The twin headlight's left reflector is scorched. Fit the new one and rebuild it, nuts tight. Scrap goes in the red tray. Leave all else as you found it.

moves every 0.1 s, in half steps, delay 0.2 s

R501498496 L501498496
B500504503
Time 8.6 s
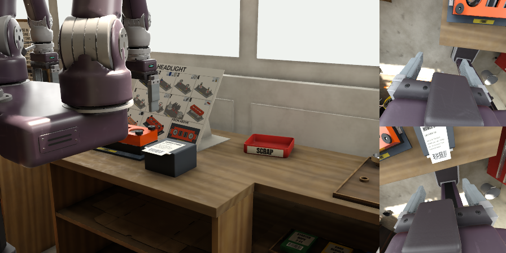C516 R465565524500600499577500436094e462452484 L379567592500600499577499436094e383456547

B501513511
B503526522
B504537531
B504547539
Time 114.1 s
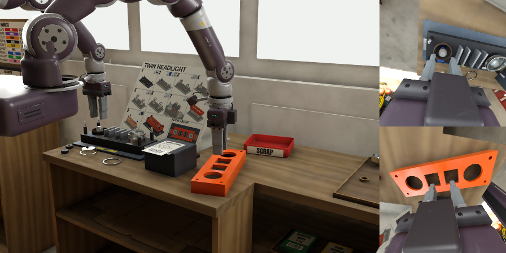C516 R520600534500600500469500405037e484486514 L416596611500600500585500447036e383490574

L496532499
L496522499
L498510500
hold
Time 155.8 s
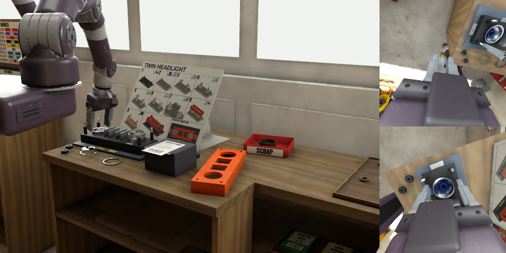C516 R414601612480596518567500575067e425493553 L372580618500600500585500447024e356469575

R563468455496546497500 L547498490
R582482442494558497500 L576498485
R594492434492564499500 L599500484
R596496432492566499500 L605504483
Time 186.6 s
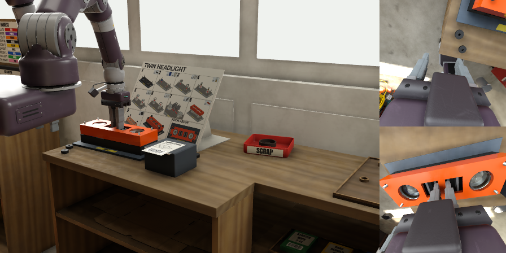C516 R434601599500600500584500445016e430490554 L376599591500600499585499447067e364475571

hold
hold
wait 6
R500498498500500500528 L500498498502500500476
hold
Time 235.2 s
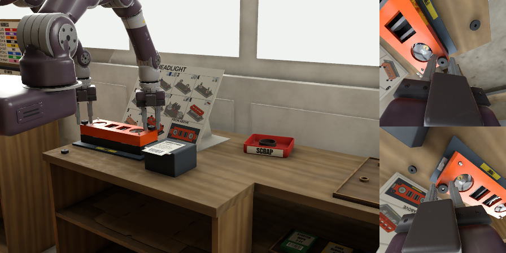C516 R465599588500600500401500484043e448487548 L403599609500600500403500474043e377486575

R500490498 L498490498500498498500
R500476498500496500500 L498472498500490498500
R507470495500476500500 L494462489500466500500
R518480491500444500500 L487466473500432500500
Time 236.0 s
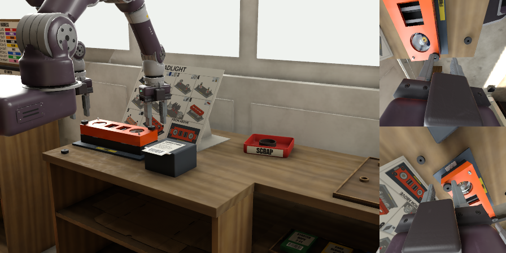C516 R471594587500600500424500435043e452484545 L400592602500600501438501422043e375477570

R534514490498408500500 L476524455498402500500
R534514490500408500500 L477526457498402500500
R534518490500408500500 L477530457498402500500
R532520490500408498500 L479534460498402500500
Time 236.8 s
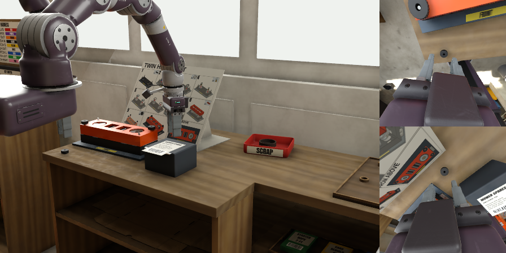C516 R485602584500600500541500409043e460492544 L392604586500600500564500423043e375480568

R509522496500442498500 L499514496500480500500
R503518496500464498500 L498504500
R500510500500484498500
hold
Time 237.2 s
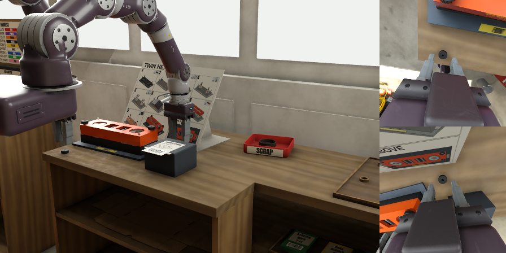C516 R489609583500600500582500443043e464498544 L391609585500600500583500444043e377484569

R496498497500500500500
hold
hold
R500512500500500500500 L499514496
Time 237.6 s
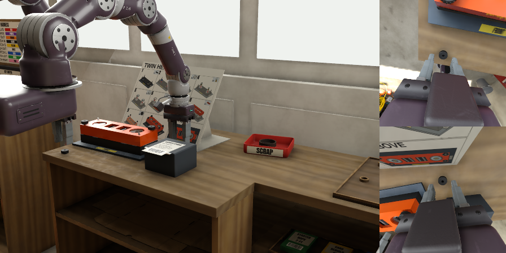C516 R489609582500600500583500445043e464499544 L391609585500600500583500444043e377484569

R500526502 L499528496
R500530502 L498532498
R498526500 L500528498
R498520498 L498520498500498498500
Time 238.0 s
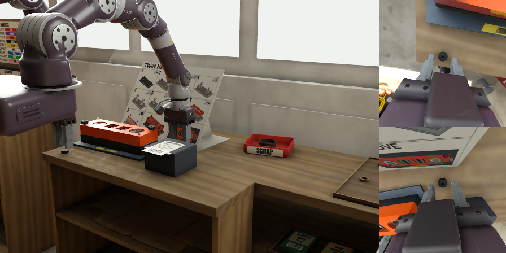C516 R489614583500600500583500445043e464503545 L391614584499600500583500444043e378489570

R498514498 L498514498
hold
hold
L498498500
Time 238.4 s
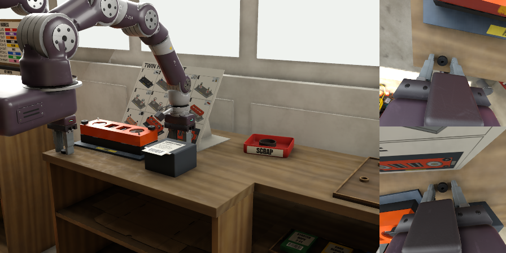C516 R489618583500600500583500445043e464507545 L391618584500600500583500445043e379492571

R498498500
R498498500500500500460 L498498500500500500460
R498498500500500500460 L498498500500500500460
R498498498500500500463 L498498500500500500476
hold
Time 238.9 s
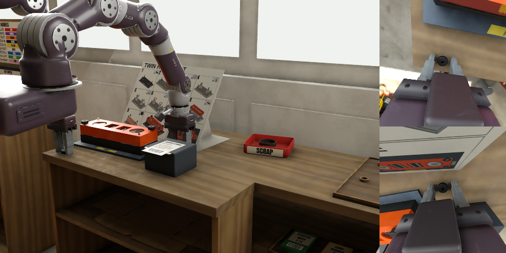C516 R489618583500600500583500445024e464507545 L391618584500600500583500445024e379492571

R498496498 L498498498
R498488500 L498488498
R496474499500498500500 L500476500
R483450495500494500500 L504454511500502500500
R467430490500490500500 L513434527
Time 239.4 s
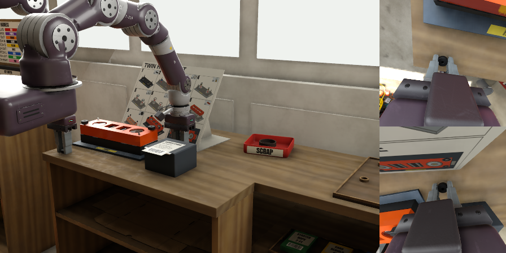C516 R489616583500600500583500445023e464504545 L391616584500600500583500445024e379490570

R443422488500486500500 L522428547500502500500
R424428482498484500500 L533430565500504500500
R410436479498484502500 L541436577
R404446478498484502500 L544444583500502500500
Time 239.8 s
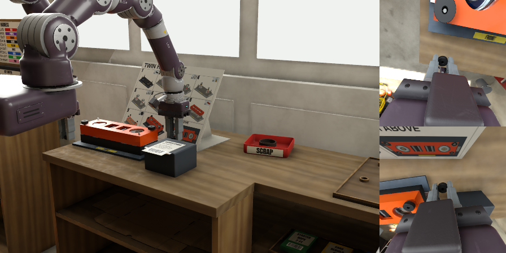C516 R481602581501600501588500452023e457487543 L395603592500600500582500443024e376481570

R408460479498484502500 L545452586500502500500
R417476479500486502500 L545462586500504500500
R444496486500492502500 L542482581
R473510493500496502500 L538502570502502498500
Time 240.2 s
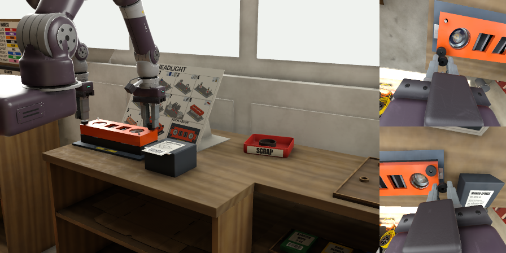C516 R461592576501600500593499462023e445475540 L405591610500600499581500441024e377483575

R491510496 L525518543
R496504497500498502500 L511524516
L502514502
hold
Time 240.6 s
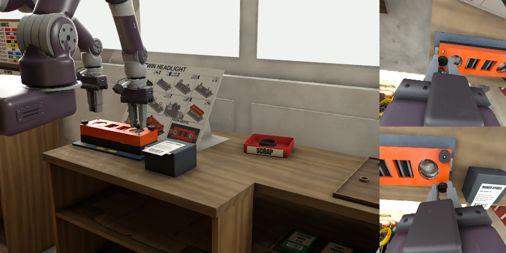C516 R456593575500600500594500465023e444476541 L412593623500600499580499440024e379492579

hold
L496500497
R500498500 L498500498
hold
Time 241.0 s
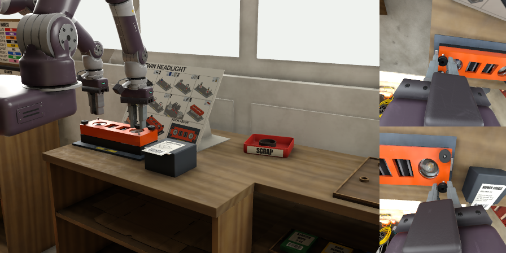C516 R456593575499600500594501465023e444476541 L412594623500600500580500440024e379492580

hold
R500498500 L499498496
hold
hold
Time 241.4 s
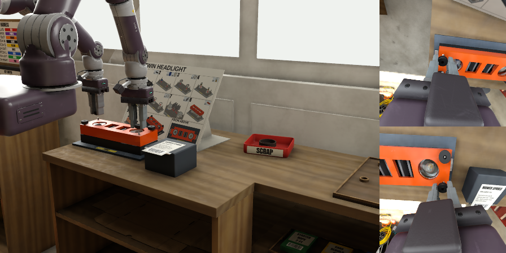C516 R456593575499600500594501465023e444476541 L412594623500600500580500440024e379492579

hold
R499504496 L500504498
R499508492 L501510496
R499512494 L500512498
R498512498 L500512498
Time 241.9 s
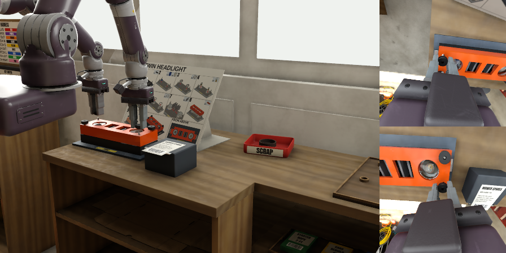C516 R456594575499600500594501465023e444477541 L412595623500600500580500440024e379493580

R498512500 L498512498
R498510500 L498510498
R498506498
L498502498
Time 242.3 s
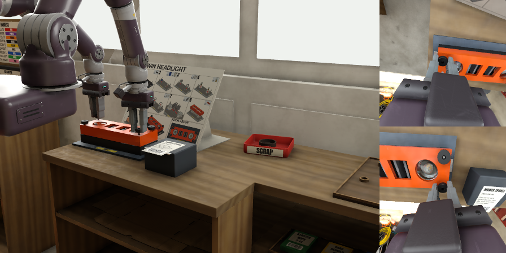C516 R456597574499600500594501465023e445479543 L412597623500600500580500440024e380496580

hold
hold
R500500498500546500500 L499502496500546500500
R498500498500594500500 L498502498500594500500
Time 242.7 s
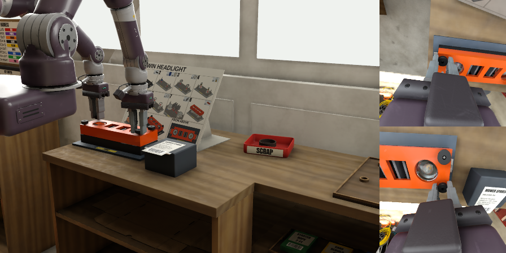C516 R456597575500600500594500465023e445479543 L412598623500600500580500440024e380496580

R498500498500612500500 L499502496500610500500
R500500498500612500500 L499502496502610500500
R500500498500610500500 L501502496502612500500
R500500498500612500500 L501502496502612500500
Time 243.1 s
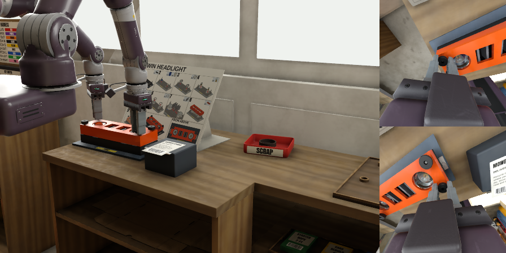C516 R456598575500600500544500410023e444479543 L412598623501600500518500402024e380496580

R500500498500610500500 L501502496502610500500
R498500498500610500500 L501502496502612500500
R498500498500612500500 L499502496502614500500
R499500496500610500500 L499502496502610500500
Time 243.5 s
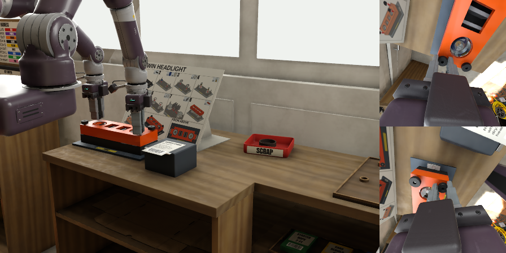C516 R456598575500600500462500407023e444479543 L412598623500600499439500421024e380496580

R499500496500612500500 L499502496502610500500
R499500496500612500500 L499502496502612498500
R499500496500610500500 L499502496502612500500
R499502496500602500500 L499502496502604500500
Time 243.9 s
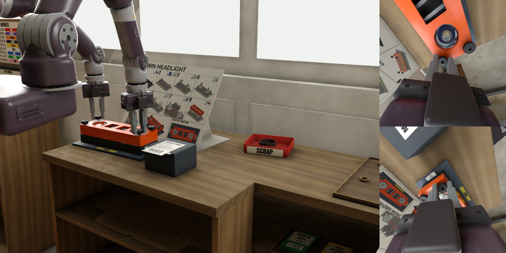C516 R456598575500600500410500457023e444479543 L412598623500600500402500482024e380496580

R499500496500564500500 L499502496500564500500
hold
L497502495500504500500
hold
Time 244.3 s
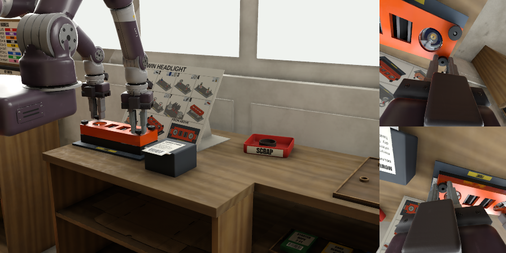C516 R456598575500600500401500515023e444479543 L413598623501600500408500540024e380496580

hold
L498498498
L498498498500500500500
hold
hold
R497500495500500500512 L498498498500500500512
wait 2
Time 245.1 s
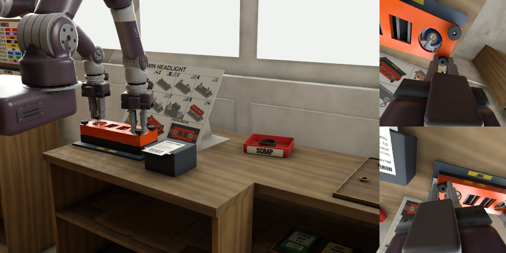C516 R456598575500600500401500515023e444479543 L413598623501600500409501541024e380496580

hold
hold
hold
R500500500500496500500 L498498500500496500500
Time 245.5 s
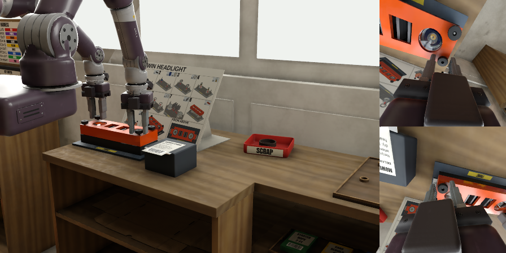C516 R456598574500600500401500516035e444479543 L412598623501600500409501541036e380496580

R500500500500458500500 L498500498500460500500
R498498498500412500500 L499502496498414500500
R498496498500388500500 L499500496498388500500
R498498498500382500500 L498498498500382500500
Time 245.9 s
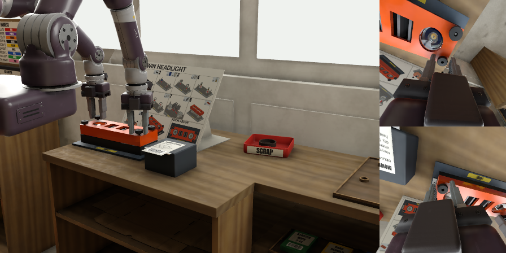C516 R456598575500600500400500493035e444479543 L412598623500600500402500520036e380496580

R498498500500382500500 L498498498500382500500
R498498500500382500500 L498498498498382500500
R500498498500380500500 L498498498498380500500
R500498498500382500500 L498498498498382500500
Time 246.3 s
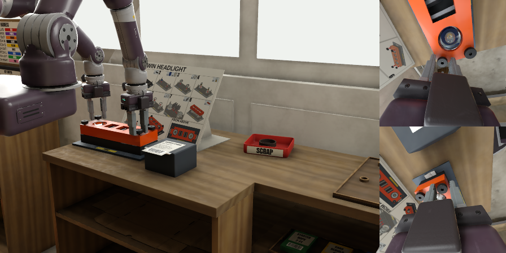C516 R456598574500600500433499426035e444479543 L412598623500600500416500446036e380496580

R498498498500384500500 L498498498500384500500
R498498498500380500500 L498498498500380500500
R498498498500382500500 L498498498498382498500
R498498500500382500500 L498498498498382498500
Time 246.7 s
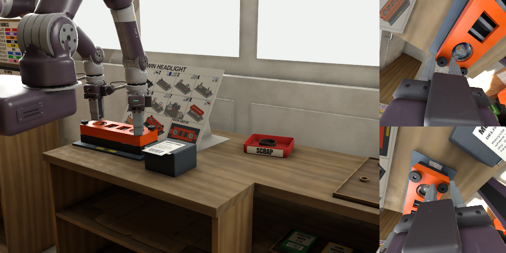C516 R456598574500600500528500404035e444479543 L412598623500600500501500400036e380496580

R498498500500380500500 L498500500498380500500
R498500498500382500500 L498500498498382500500
R500500498500380500500 L498498498498380500500
R500498498500380500500 L498496498498380500500
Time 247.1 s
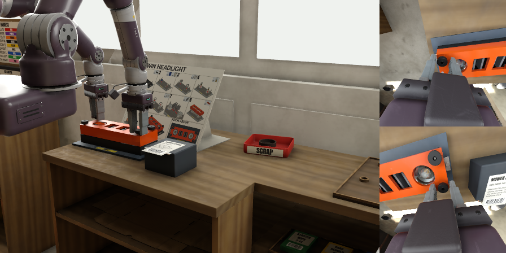C516 R456598575499600500592500461035e445479543 L412598623500600500579500438036e380496580

R498496498500382498500 L498498498500382500500
R498498498500384498500 L498498500500384500500
R498498500500382500500 L498498498498382498500
R498498500500380500500 L498498498498380498500
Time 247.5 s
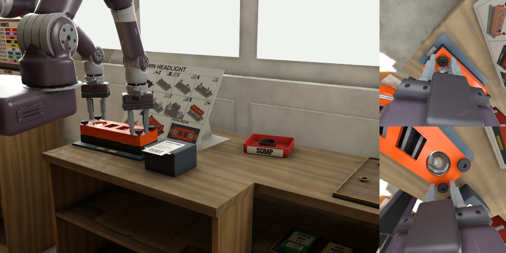C516 R456598574500600500588500548035e444479543 L412598623500600500597500523036e380496580

R498498498500382500500 L498498498500382500500
R498498498500382500500 L498498500500382500500
R498498498500382500500 L500498498500382500500
R498498498500382498500 L498498498498382498500
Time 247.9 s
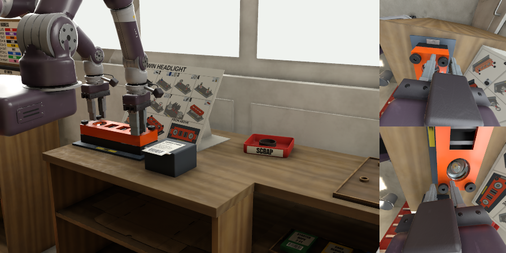C516 R456598574499600499517501599035e445479543 L412598623500600500542500591036e380496580

R498498498502382500500 L498498498498382498500
R498498500502386500500 L498498500500386500500
R500498500500422500500 L498498498500424500500
R500498498500468500500 L498498498500468500500
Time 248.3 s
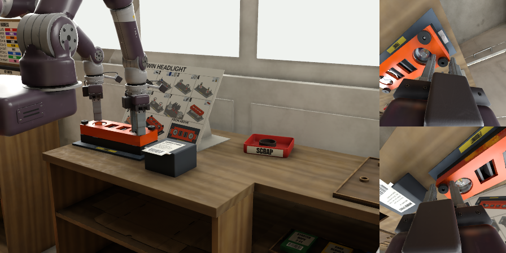C516 R456598574499600500434500575035e445479543 L412598623501600500456501590036e380496580

hold
hold
hold
hold
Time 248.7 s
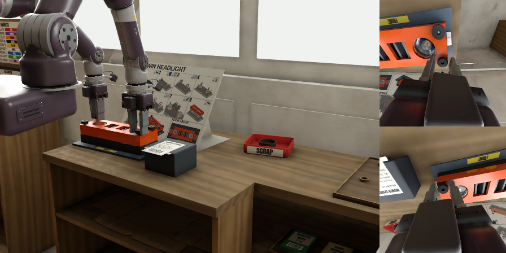C516 R456598574499600500418500557035e445479543 L412598623500600500436500577036e380496580

hold
R496500497
hold
R498498498
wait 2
R498498500500500500465 L498498498500500500465
hold
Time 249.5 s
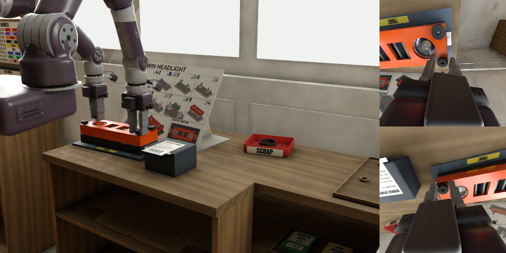C516 R456598574499600500418500557035e445479543 L412598623500600500436500577036e380496580

hold
L500498498
R498498498500518500500 L500498498500518500500
R498498500500564500500 L500498498500564500500
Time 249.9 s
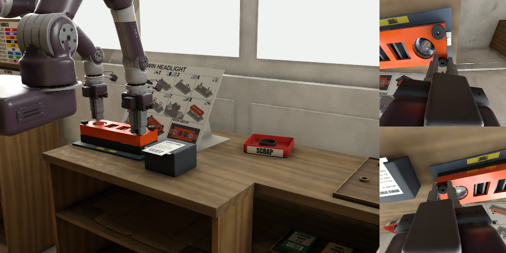C516 R456598574499600500418500557024e445479543 L412598623500600500436500577023e380496580

R498498500500602500500 L500498498502604500500
R498498498500616500500 L500498498502616498500
R500498498500618500500 L500498498500616500500
R500498498500620500500 L499498496502620500500
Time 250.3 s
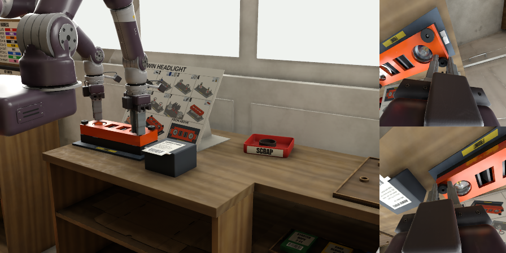C516 R456598574499600500459500591024e444479543 L412598623500600500485500599023e380496580

R501498496500618500500 L499498496502620500500
R501498496500616500500 L499498496502616500500
R501496496500620500500 L499498496502618500500
R499496494500620500500 L499498496502618500500
